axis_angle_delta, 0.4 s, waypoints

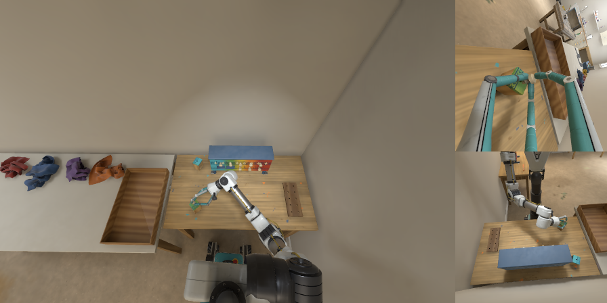R 374 240 926, -38 75 -55, 64 64 42, 14, tips 0 -13 199, 12 7 199, -12 6 198. Base. Camera 45 2 2040, 54 4 -84, 8 -100 0

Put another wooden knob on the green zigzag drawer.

position: -0.3 0.0 -0.5; rotation: 0.98 0.11 0.18 1.4; gripper: 0.0; thumb: 0.0 0.6 -0.2; index: -1.0 -0.6 -0.4; middle: 0.7 -0.3 -0.3
base: 0.0 0.0 0.0
